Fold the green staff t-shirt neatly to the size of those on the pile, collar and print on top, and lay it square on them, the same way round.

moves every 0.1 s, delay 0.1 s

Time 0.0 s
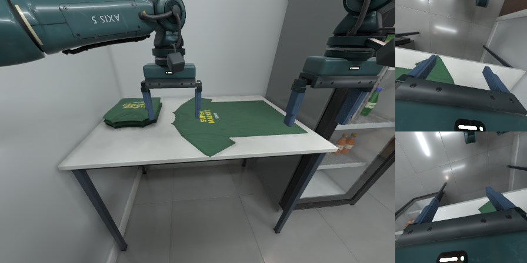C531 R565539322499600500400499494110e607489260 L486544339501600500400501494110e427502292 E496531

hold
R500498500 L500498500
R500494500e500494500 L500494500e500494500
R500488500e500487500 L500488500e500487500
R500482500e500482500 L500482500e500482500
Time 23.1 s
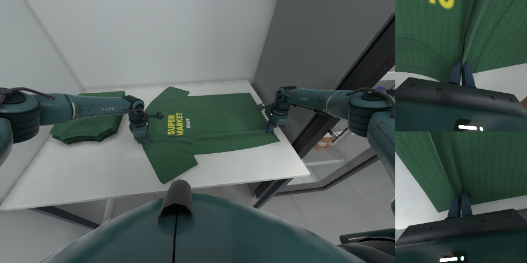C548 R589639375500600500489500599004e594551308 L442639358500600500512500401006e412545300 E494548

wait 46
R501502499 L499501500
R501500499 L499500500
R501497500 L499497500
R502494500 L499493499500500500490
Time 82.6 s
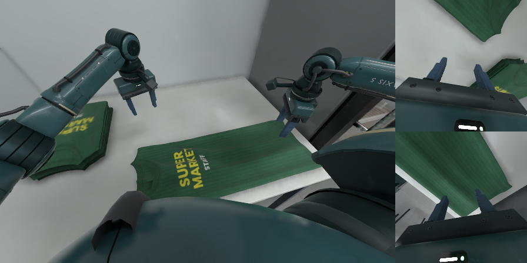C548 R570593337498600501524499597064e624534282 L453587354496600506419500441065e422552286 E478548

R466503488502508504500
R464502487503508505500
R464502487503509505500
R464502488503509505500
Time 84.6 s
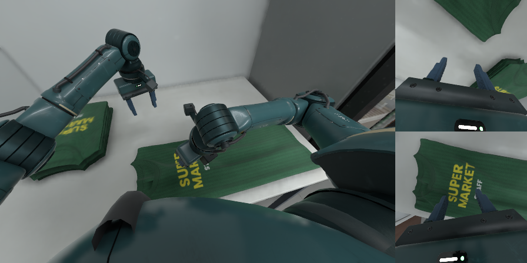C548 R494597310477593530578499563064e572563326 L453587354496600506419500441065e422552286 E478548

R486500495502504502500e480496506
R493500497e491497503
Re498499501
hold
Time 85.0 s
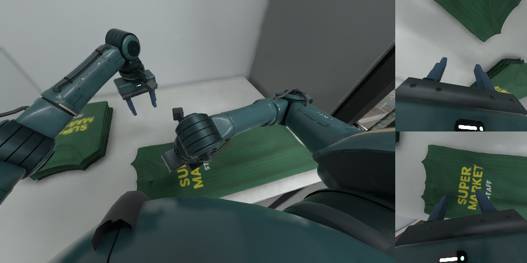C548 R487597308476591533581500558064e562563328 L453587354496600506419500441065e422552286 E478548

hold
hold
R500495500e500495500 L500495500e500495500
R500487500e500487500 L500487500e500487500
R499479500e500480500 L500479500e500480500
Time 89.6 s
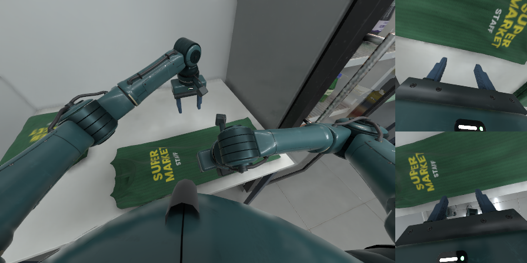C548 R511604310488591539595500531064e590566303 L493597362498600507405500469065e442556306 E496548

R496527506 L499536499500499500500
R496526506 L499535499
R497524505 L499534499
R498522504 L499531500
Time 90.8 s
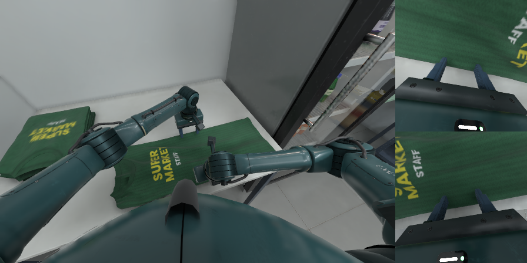C548 R508631315487591539595500532064e590577297 L491632362498600506405500467065e444571301 E496548

R500509500e501500500 L500510500
R500508500 L500510500
R500507500 L501508500
R500507500 L500507500
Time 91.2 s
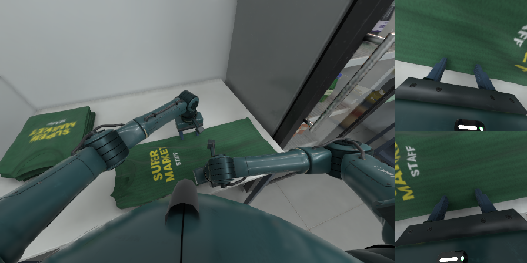C548 R508635315487591539595500532064e590577297 L491636362498600506405500467065e445572300 E496548

R500506500 L500505500
R500505500 L499504500
hold
hold
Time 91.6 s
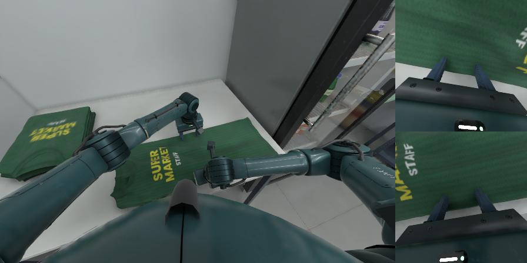C548 R508636315487591539595500532064e590578297 L491637362498600507405500467065e446573300 E496548

R500504500499500500489 L499503500500500500489
hold
hold
hold
R501504500500500500490 L500503501500500500490
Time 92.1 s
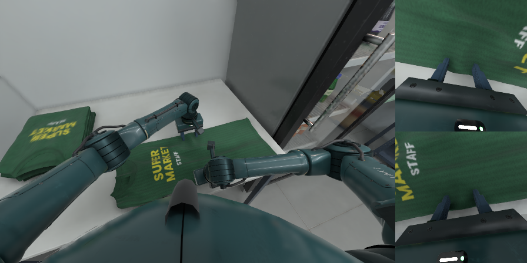C548 R507636315486591539595500533054e590578297 L491637362498600507405500467054e446573300 E496548

hold
R501504500499500499497 L500503500500500500497
hold
hold
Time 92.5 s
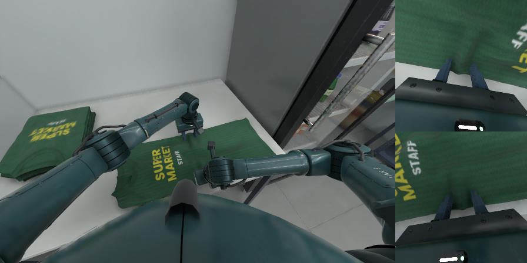C548 R507636315486591539595500533043e590578296 L491637362498600507405500468043e446573300 E496548

R501504500499500500490 L500503500500500500490
R501504500499500500490
R502504500500500500496 L499503500500500500496
hold
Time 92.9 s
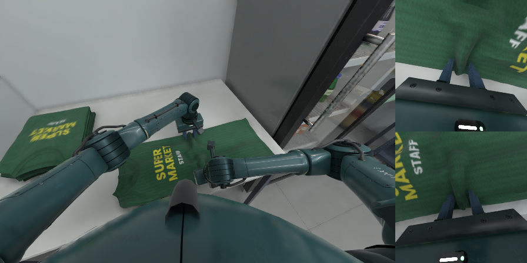C548 R507636315486591539594500533034e590578297 L492637362498600507405500468034e446573300 E496548

hold
R501504500499500499489 L499503500499500500489
hold
hold
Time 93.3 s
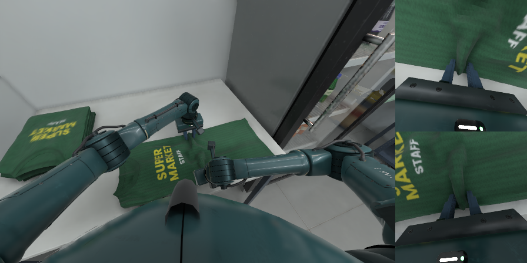C548 R508636315486591539594500533023e590578296 L491637362498600507405500468023e446573300 E496548

hold
R501504500499501500490 L500503501500500500490
R501504500499501500490 L500503501500500500490
R500504499499500499493 L499503500500499500493
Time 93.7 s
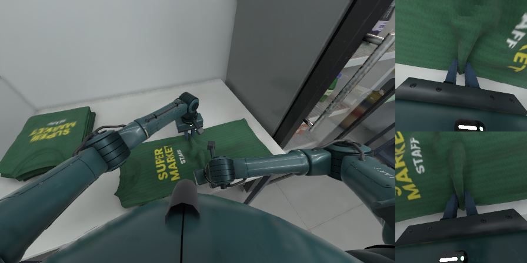C548 R508636315486591539595500533014e590578296 L492637362498600507405500468014e446573300 E496548

R500504499499500499493 L498503500500499500493
R500504500499500500494
R501504500 L499503500500500501500
hold
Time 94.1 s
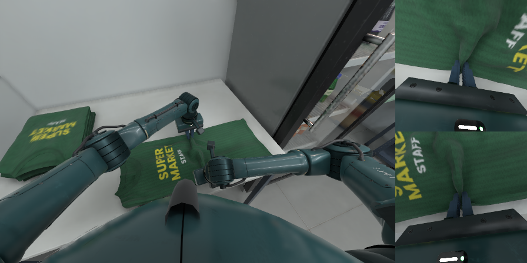C548 R507636315486591539595500532007e590578297 L492637362498600507406500467008e446573300 E496548

hold
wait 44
R501503500
R501498500e500495500 L499498500e500495500
R501490500e500487500 L499489500e500486500
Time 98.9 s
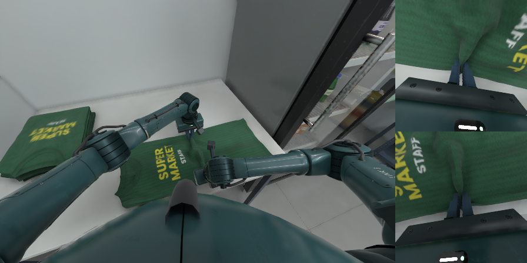C548 R507636315486591539595500532007e590578296 L492637362498600507405500467008e446573300 E496548

R501481500e500480500 L499480501e499479500
R500474500e500477501 L499473500e498477501
R500475500e500478501 L500475500e499478500
R500478500e500479500 L500478500e500479500
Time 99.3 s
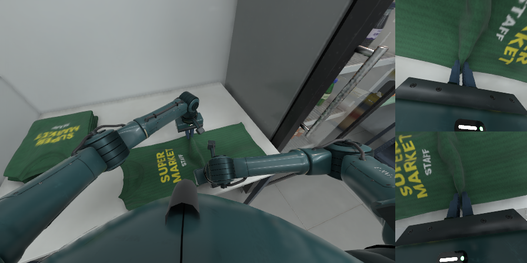C548 R508635315487591538595500532007e590579296 L491636362497600507406500467008e445574300 E496548

R500480500e500479500 L500481500e501479500
R500485500e499481499 L500485500e502481499
R500492500e499488499 L500492500e502488499
hold
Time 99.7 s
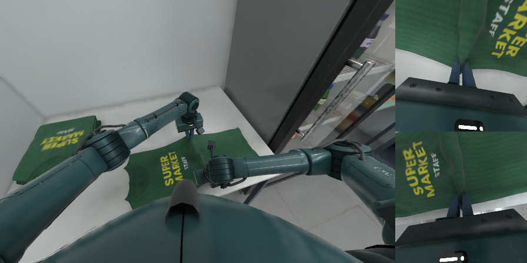C548 R508636315487591538595500532007e590579296 L491637362497600507406500467008e446574300 E496548

L500501500
hold
hold
R500500500
R500499500 L500498500
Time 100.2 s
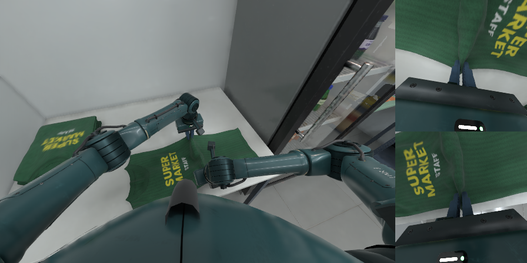C548 R508637315487591538595500532007e590578296 L491638362497600507406500467008e446573300 E496548

R500496500501500499500 L500495500500500499500
R500491500501500498500 L500492500500500498500
R499487500501500498500 L500487500501500498500
R500483500501500497500 L501483500501500497500
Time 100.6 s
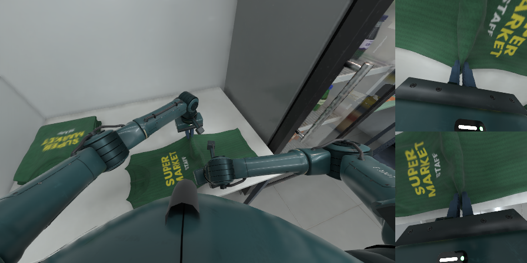C548 R508635315488591539595499532007e589578297 L491636362499600507406501467008e445573300 E496548

R500480500501500496500 L501480500501500497500
R499477500501500496500 L500478501501500496500
R500477500501500496500 L500477501501500496500
R500478500501500496500 L500477500501500496500
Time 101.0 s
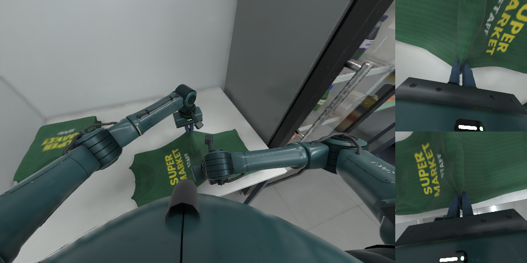C548 R507626315492591540594494532007e587575300 L492627362503600509406506467008e440572301 E496548

R500478500501500496500 L501477500501501497500
R500477500502500496500e491487511 L500477501501500497500
R500477500502500496500e491480514 L500477501501500496500
R500478500501500496500e490475515 L499478500501500496500
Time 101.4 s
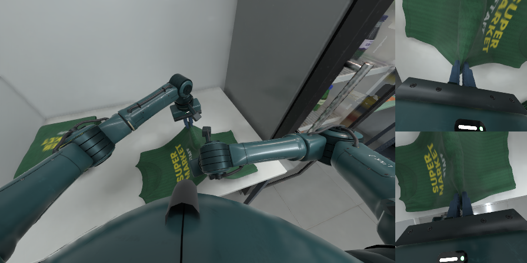C548 R508617315497591542594488532007e583571304 L492617362509599510406512468008e436570301 E496548

R500478500501500496500e490473515 L499478501501500496500
R500478500501500496500e490471514 L500478501501500496500
R500477500501500496500e489472512 L499477501501500496500
R500477501502500496500e490470511 L499477500502500496500
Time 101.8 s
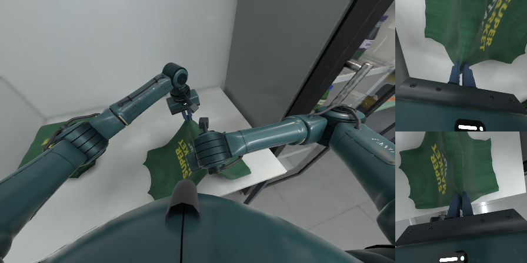C548 R507607315502590544593482532007e579560310 L491608363515598512407518468008e433567302 E496548

R500478501502499496500e490469509 L499478501502499496500
R500478501502499495500e489468508 L500478501502499496500
R500477501501499495500e491466507 L499477501502499495500
R500477502501499495500e491465505 L498477502502499495500
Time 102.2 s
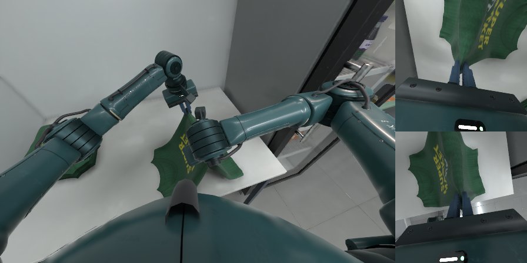C548 R508598315507588547591475533007e575547314 L491599363520597515409524468008e430565302 E496548

R500477502502498495500e490466502 L498478502502499495500
R500478502502498495500e492467501 L498477502502498495500
R500478503502499495500e491466499 L498478502502498495500
R499478504502499495500e490465497 L497478503502498495500
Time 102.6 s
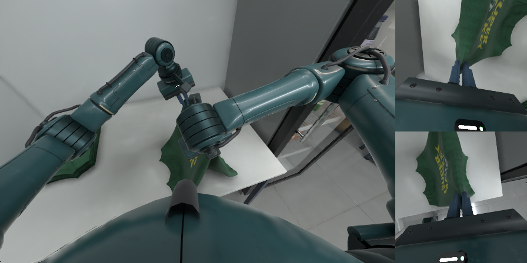C548 R508588316512586549588468534007e571532315 L490589364527594518411532467007e427563302 E496548

R499477503502499495500e493465496 L497477502501499495500
R500478503502499495500e492465493 L497477502501499495500
R499478504502498495500e493466492 L497478503502499495500
R499477504502498495500e494468490 L496478503502498495500
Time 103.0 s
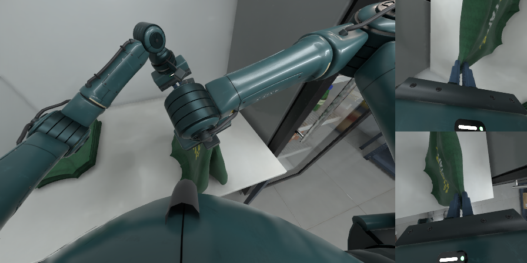C548 R507578317518584552585461534007e567517313 L489579365534592521415539465007e425561303 E496548

R499477504502499495500e494468489 L496477503502498495500
R500479504502499495500e495473489 L496479502502499496500
R500481504502499496500e497481492 L496481502502499496500
R500484503501499496500e498487494 L497484502502499496500
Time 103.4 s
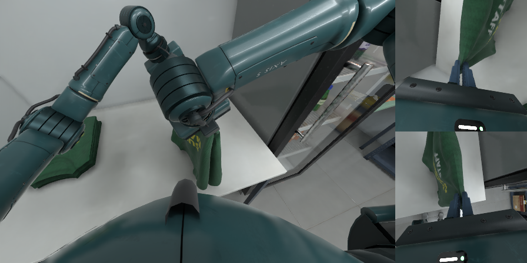C548 R507569319522581555581454535007e565504309 L487569366539589524418546465007e423558303 E496548

R499488502501499497500e497488494 L498488502501499497500
R499492502e498490495 L498492501
Re499494497
hold
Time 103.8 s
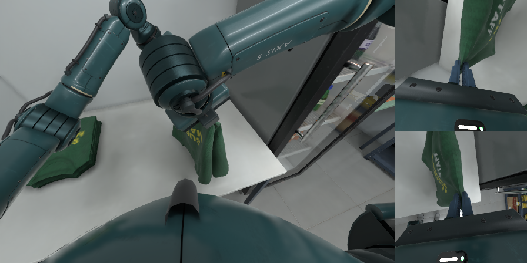C548 R507563320525579556579450536007e564499306 L486564367543587526421550464007e422556303 E496548

hold
hold
hold
hold
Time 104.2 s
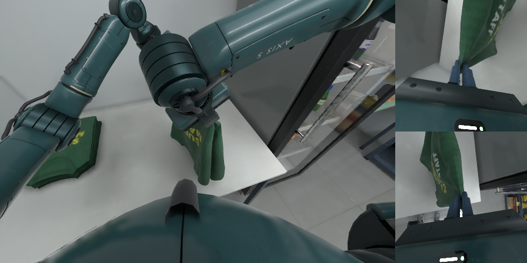C548 R507563321525579556579450535007e564498306 L486564367542587526421550464007e422556303 E496548

hold
hold
hold
hold
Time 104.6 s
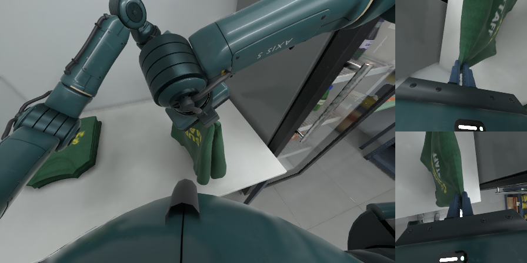C548 R507563321525579556579450535007e564498306 L486564367542587526421550464007e422556303 E496548

hold
hold
hold
hold
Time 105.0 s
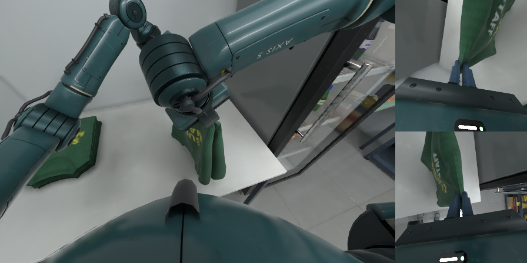C548 R507563321525579556579450535007e564498306 L486564367542587526421550464007e422556303 E496548

hold
hold
hold
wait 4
R499499502500498499500 L497499501501498499500
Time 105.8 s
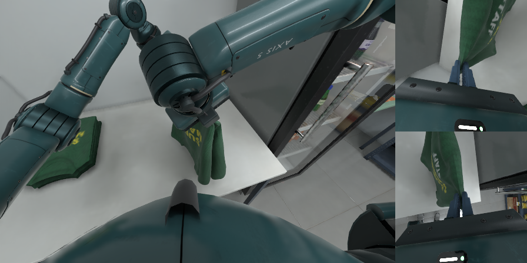C548 R507563321525579556579450535007e564498306 L486564367542587526421550464007e422556303 E496548

R498498504501497499500 L493498502501497498500
R496496507501496498500 L488497503501495498500
R495496509501494498500 L484496504501494498500
R494495511502492498500 L481495505502493498500
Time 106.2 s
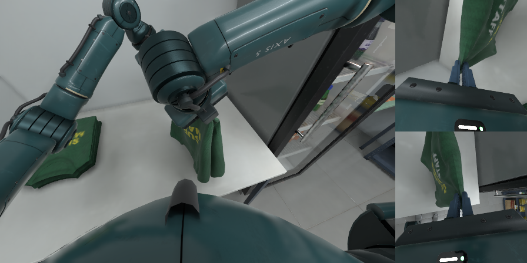C548 R506562323523578558576448539007e564498306 L483563368543585530424552461007e420557302 E496548

R493495513502491497500 L479495505502492498500
R492494514502491497500 L478494505502491497500
R492495513502491498500 L479494504502491497500e484501493
R492495512503491498500 L479495504502491498500
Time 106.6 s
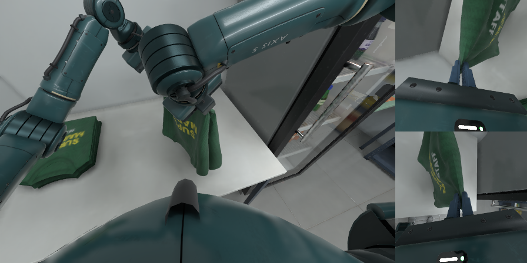C548 R503560328518575563569444547007e564498306 L473561370542583538431556453007e415558300 E496548

R492494512503491497500 L480495503502491498500
R492494512502491497500 L481495503502491497500
R492495512502491497500 L480495502502491497500
R492496511502491498500 L481495501502491497500
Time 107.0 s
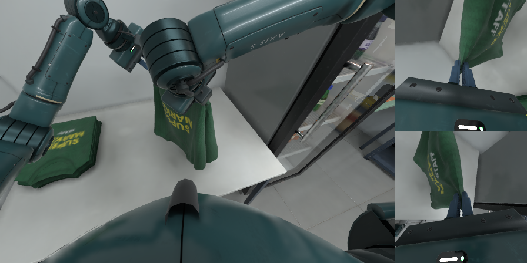C548 R499558334513573568559440553007e564498306 L465559372539580545440560446007e409559297 E496548

R492496511502491498500 L482496500502491497500
R492495511502491497500 L482496499502491497500
R492496511502491497500 L483496498502491498500
R492496511502491498500 L483496498502491498500
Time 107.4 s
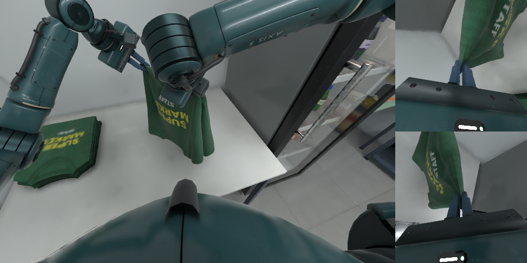C548 R496556339506570571549436559007e565498306 L457557372536577553450563441007e404561294 E496548

R493496510502491499500 L484495497502491498500
R492495510503491499500 L484496497503492499500
R491496510503492499500 L484496496503492499500
R491496509503492499500 L484496496502492499500
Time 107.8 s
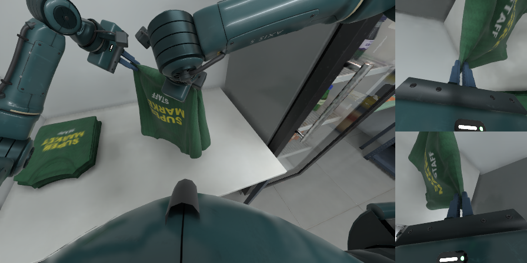C548 R492554343498567574540433562007e566499306 L450556370530574560459567438007e400562291 E496548

R492496509502492499500 L485496497502492499500
R492496509502492499500 L486497496502492499500
R491497509502492499500 L485497496502492499500
R491497509503491499500 L485496496503492499500
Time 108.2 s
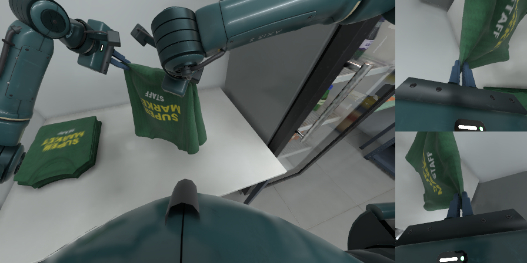C548 R488553347490565575532430564007e567499306 L443554369523572565468569435007e396563288 E496548

R491496509503491499500 L485496496503492499500
R491496508503492499500 L486497495502491499500
R491497508502492499500 L486497495502491499500
R491497508502492499500 L487497495503492499500e491499492
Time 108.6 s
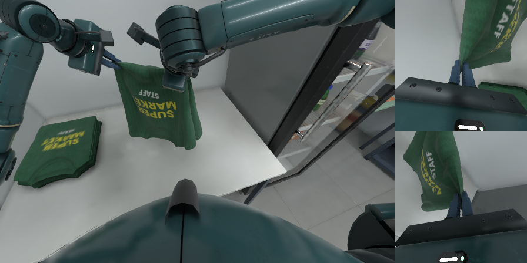C548 R484551351482562576522427565006e568500307 L437552367516569570478572434007e393564284 E496548

R491496508503492499500 L487497495503492499500
R491497507503492499500 L487497494502492499500
R491498507502491499500e502500500 L488497494502492499500
R492498506502492499500 L489497494502493499500
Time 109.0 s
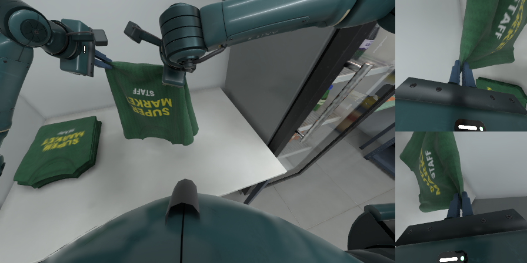C548 R481550354474560575513425564006e569502307 L431551365508566574486575435007e390564281 E496548

R493497505502494500500 L491498495502494499500
R494498503501495500500 L493499496501495499500
R496499502501496500500 L495499497501496500500
L498499498501498500500
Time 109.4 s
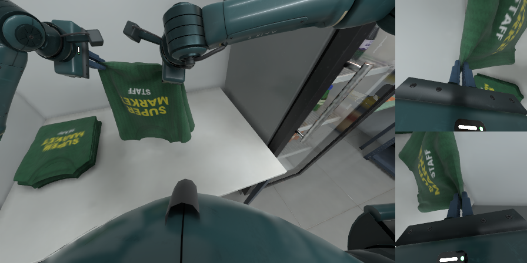C548 R478549356467559574507423564006e569502307 L427551363502565576493576436007e388565279 E496548

hold
hold
hold
hold
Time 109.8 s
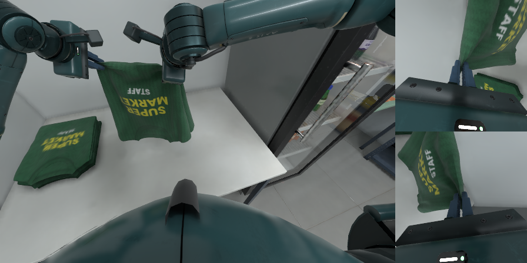C548 R477549356466558574506423563006e569502307 L427550362501564577493577436007e388565279 E496548

Le512512506
L500499501e525524511
Le531527513
Le533524513
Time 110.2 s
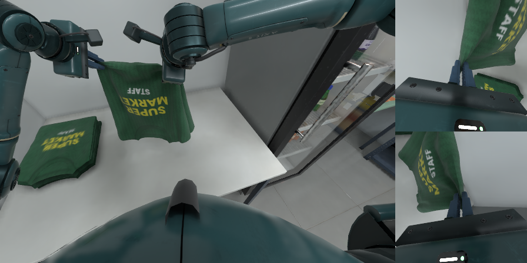C548 R477549356466558574506423563006e569502307 L427550363502564577493577436007e393570281 E496548

Le535522512
Le536518512
L500499500e538516511
L499499500e539513511
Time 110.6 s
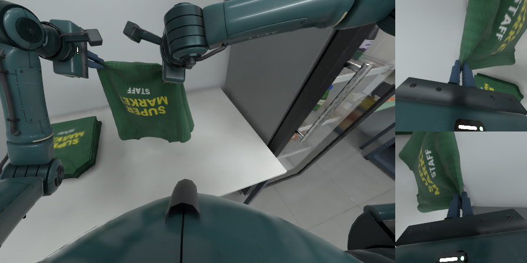C548 R477549356467558574506423563006e569502307 L427550363502564577493577436007e408579286 E496548

Le540510510
R500500500 L500500500500499501500e536507508
L500500500e522503505
hold
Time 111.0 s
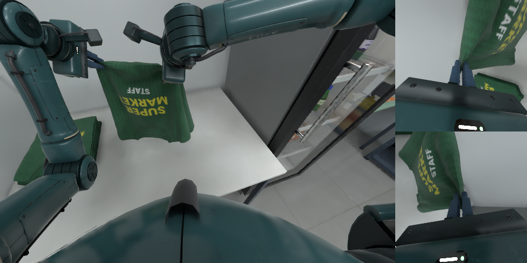C548 R477549356466558574506423563006e569502307 L427551363502564577493576436007e424584290 E496548

hold
hold
hold
hold
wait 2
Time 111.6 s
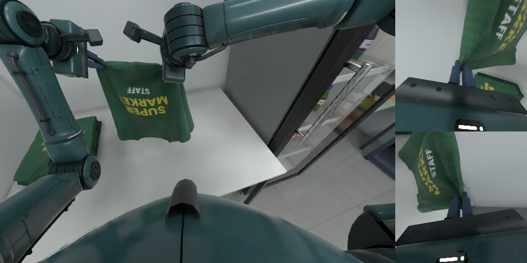C548 R477549357466558574506423563006e569502307 L427550363501564577493576436007e426584291 E496548

B500501502
B498505507
B496511515
B494517524
B492522532
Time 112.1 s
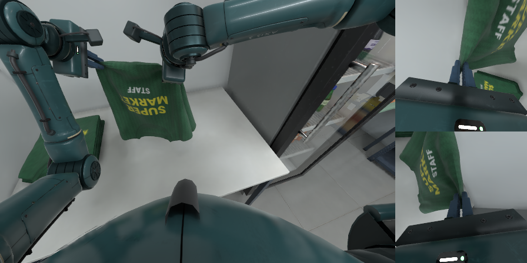C548 R477549357466558574507423564006e569502307 L427550362501564577493576436007e425584291 E496548

B490527539
B488531544
B487533548
B487534551
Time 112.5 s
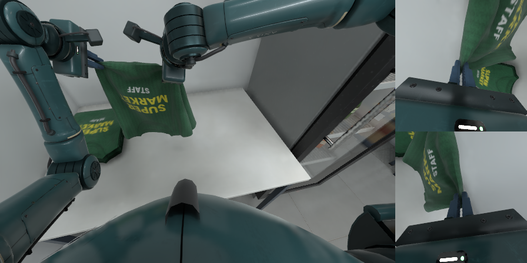C548 R477549356466558574506423564006e569502307 L427550362501564577493576436007e426584291 E496548

B487534551
B487534550
B487534548
B488531544
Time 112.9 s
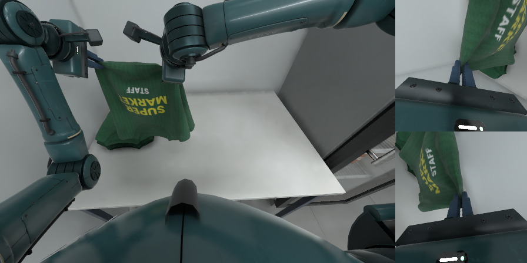C548 R477549356467558574506423564006e569502307 L427550362501564577493576436007e426584291 E496548

B490527539
B492522533
B493517526
B495512518
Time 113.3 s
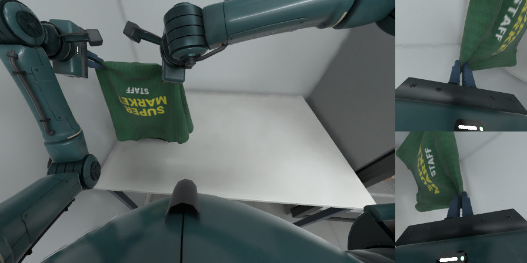C548 R477549357467558574506423563006e570502307 L427550363501564577493577436007e426584291 E496548

B498506509
hold
hold
hold
